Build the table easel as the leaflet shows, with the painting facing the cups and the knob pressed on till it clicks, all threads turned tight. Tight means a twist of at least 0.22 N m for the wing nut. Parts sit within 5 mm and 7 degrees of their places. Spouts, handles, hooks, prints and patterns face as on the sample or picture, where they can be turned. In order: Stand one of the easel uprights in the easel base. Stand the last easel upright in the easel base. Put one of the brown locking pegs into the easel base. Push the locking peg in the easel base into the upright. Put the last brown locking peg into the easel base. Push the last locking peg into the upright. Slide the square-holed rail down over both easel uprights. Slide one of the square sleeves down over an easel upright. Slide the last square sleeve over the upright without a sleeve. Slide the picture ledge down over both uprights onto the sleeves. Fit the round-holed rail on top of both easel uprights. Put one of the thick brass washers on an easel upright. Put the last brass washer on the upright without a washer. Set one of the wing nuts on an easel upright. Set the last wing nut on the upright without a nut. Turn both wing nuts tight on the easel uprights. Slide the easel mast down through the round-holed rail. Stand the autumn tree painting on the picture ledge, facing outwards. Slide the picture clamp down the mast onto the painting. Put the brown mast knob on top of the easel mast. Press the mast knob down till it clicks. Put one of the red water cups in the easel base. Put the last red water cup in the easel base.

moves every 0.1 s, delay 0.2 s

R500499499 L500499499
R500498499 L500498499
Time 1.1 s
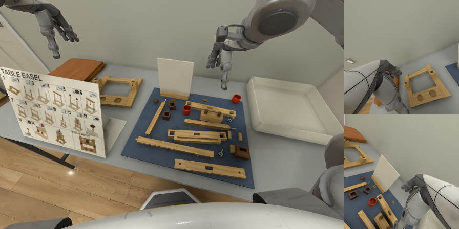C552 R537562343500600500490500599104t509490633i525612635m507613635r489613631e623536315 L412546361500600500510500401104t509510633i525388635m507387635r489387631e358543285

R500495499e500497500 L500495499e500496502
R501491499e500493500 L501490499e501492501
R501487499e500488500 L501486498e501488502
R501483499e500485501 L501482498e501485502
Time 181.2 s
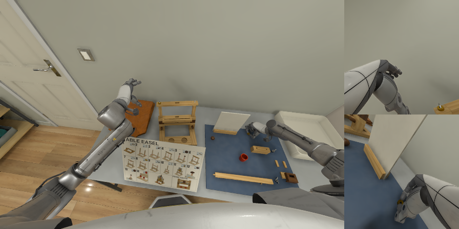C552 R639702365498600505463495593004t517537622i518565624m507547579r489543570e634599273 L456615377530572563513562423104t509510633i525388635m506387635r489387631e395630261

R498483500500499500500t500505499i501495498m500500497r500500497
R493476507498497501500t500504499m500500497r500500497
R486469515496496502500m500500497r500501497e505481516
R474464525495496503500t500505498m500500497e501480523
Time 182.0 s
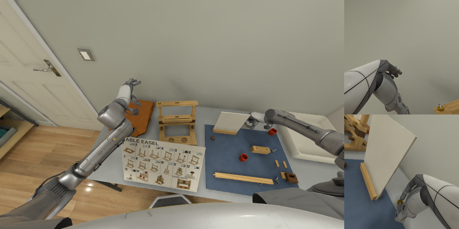C552 R629684375494600498458499591003t517537623i519565624m507547571r489544564e638588279 L456615377530572563513562423104t509510633i525388635m506387635r489387631e395630261

R451467525498498503500t500504499
R449467522498498502500t500505498
R448468519498498501500t500505498
R447468516499498501500t500506498i501494497m500501500
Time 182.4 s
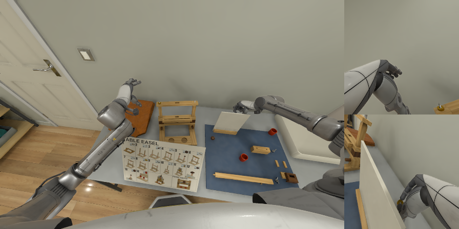C552 R607669388489599493454501589003t517537623i519565624m507547571r489545563e634582291 L456614377530572563513562423104t509510633i525388635m506387635r489387631e395630261

R445468513499498501500t500506498i501493497m500501499r500501499
R444468509t500507497m500501498r500501498
R443469506499498499500t500508497i501492496
R444470502t500509497i502491496m500500498e486494521
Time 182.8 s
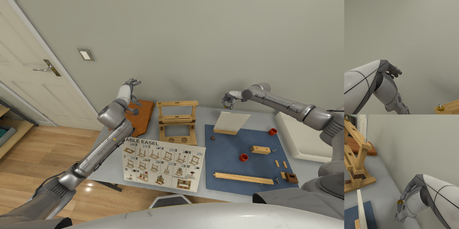C552 R588657394489599491452502588004t517537623i518565624m507548571r489545563e631581296 L456614377530572563513562423104t509510633i525388635m506387635r489387631e395630261

R443470499499498499500t500510497i502490495r500500499e484495522
R442471495499498498500t500510497
R442472492499498497500t500510496
R444476488499498497500t500510496
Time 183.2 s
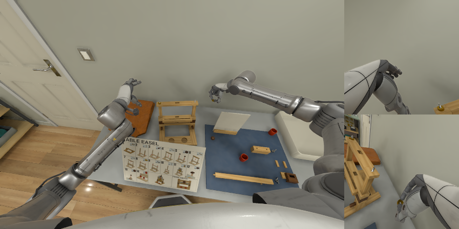C552 R564645396490599489450504586004t517537623i519565624m507548568r489546561e626578304 L456614377530572563513562423104t509510633i525388635m506387635r489387631e396630261

R449480485499498497500t500510496
R463490486499498497500t500510496
R477499489499498498500t500510496
R489502494t500510496
